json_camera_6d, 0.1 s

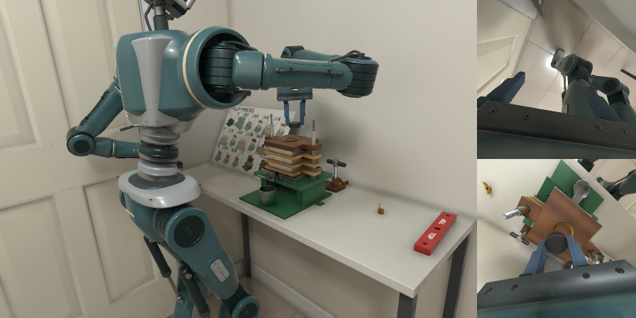R 188 -125 1030, 7 95 29, -100 5 6, 37. L -264 172 1254, 11 97 20, 82 3 -57, 110. Base. Camera 1239, -7 -95 -30
{"right": {"position": [0.188, -0.125, 1.030], "rotation": [-0.038, 0.295, -0.955, -0.997, 0.055, 0.057], "gripper": 0.037}, "left": {"position": [-0.264, 0.172, 1.254], "rotation": [0.560, -0.227, 0.797, 0.821, 0.026, -0.570], "gripper": 0.110}, "base": [0.000, 0.000, 0.000]}

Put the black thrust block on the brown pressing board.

{"right": {"position": [0.179, -0.126, 1.034], "rotation": [-0.007, 0.293, -0.956, -0.998, 0.057, 0.025], "gripper": 0.033}, "left": {"position": [-0.264, 0.172, 1.253], "rotation": [0.560, -0.228, 0.797, 0.821, 0.024, -0.570], "gripper": 0.110}, "base": [0.000, 0.000, 0.000]}
